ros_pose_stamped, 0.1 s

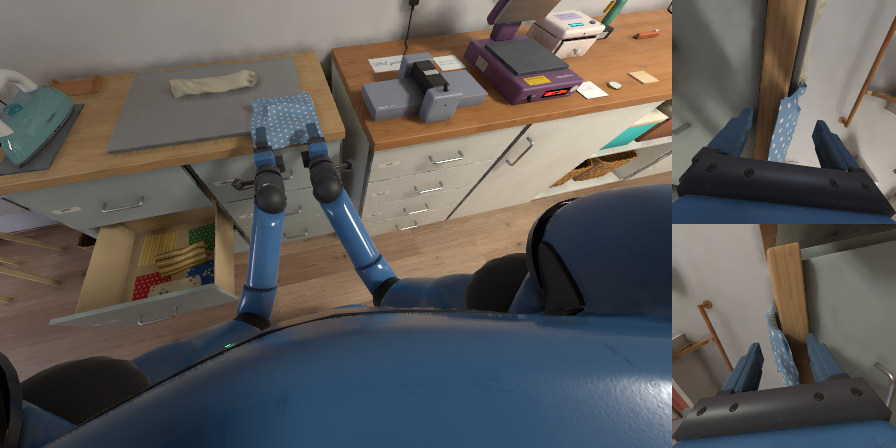R 660 -74 855, 99 1 -10, -10 1 -99, 60. L 659 70 855, 99 0 -10, 10 -1 99, 82. Base. Camera 93 -15 1334, 47 -11 -88, -23 -97 0
right_pose: {position: {x: 0.6597, y: -0.0737, z: 0.8548}, orientation: {x: -0.525, y: 0.525, z: -0.470, w: 0.477}}
right_gripper: {position: 0.0600}
left_pose: {position: {x: 0.6592, y: 0.0696, z: 0.8548}, orientation: {x: 0.526, y: 0.523, z: 0.476, w: 0.472}}
left_gripper: {position: 0.0825}
base: {forward: 0.0000, left: 0.0000, turn_left: 0.000}

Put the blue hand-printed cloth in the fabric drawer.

right_pose: {position: {x: 0.6594, y: -0.0736, z: 0.8559}, orientation: {x: -0.525, y: 0.525, z: -0.470, w: 0.477}}
right_gripper: {position: 0.0272}
left_pose: {position: {x: 0.6589, y: 0.0698, z: 0.8552}, orientation: {x: 0.526, y: 0.523, z: 0.476, w: 0.472}}
left_gripper: {position: 0.0495}
base: {forward: 0.0000, left: 0.0001, turn_left: 0.000}
